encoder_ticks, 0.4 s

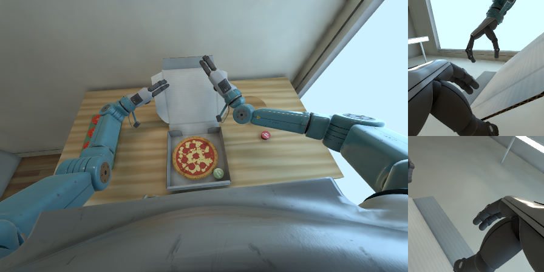R joints 52 36 -82 91 -86 -46 116, 591 -78 1049, 94 25 -24, 11 45 89, 69, tips 15 5 124, 21 89 125, 4 89 125. L joints 37 10 -2 46 116 -71 -146, 606 127 965, 74 -60 -30, 24 65 -72, 69, tips 15 -5 124, 21 -88 125, 4 -89 125. Torso joints 377. Base. Camera 110 -7 1415, 47 -5 -88, -11 -99 0
2639,2459,1113,3088,1067,1529,3364,69,15,5,124,21,89,125,4,89,125,2464,2158,2023,2573,3365,1238,385,69,15,-5,124,21,-88,125,4,-89,125,377,0,0,2048

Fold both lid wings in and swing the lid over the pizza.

2736,2584,1034,3118,936,1695,3519,69,16,5,124,21,89,126,4,89,126,2464,2158,2023,2575,3365,1239,386,69,15,-4,124,21,-88,125,4,-89,125,377,0,0,2048
